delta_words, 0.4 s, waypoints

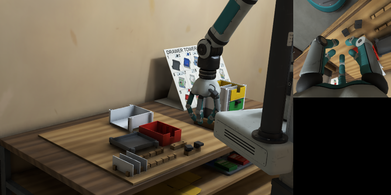R 228 516 1547, 0 100 2, -70 -1 71, 40, tips 0 -28 146, 27 -8 147, 16 23 147, -17 23 147, -27 -8 147. Base. Camera 1447, 1 28 96, 100 -5 0

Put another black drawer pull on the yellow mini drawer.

R left 10 down 44 near 24 tipnear 1 close 1t500500500i500500500m500500500r500500500l500499500 B500501500
